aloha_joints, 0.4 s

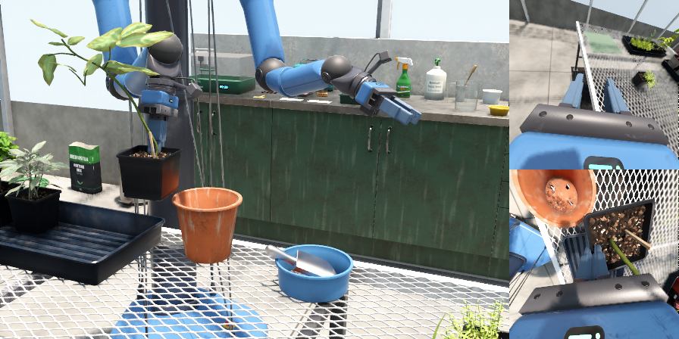R joints -8 14 103 -12 -105 132, 549 -197 251, 22 -18 -96, 75 -59 28, 4. L joints 5 18 87 -28 -42 -144, 727 345 321, 83 39 -39, 47 -88 11, 40. Torso joints 835. Camera 1764 -465 553, -89 37 -27, 38 92 1
[0.092, 0.310, 1.515, -0.485, -0.741, -2.505, 0.42, -0.137, 0.244, 1.795, -0.212, -1.836, 2.299, 0.05, 0.835]

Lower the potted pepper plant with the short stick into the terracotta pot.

[0.092, 0.308, 1.519, -0.484, -0.742, -2.506, 0.42, -0.229, 0.264, 1.771, -0.226, -1.844, 2.366, 0.00, 0.835]
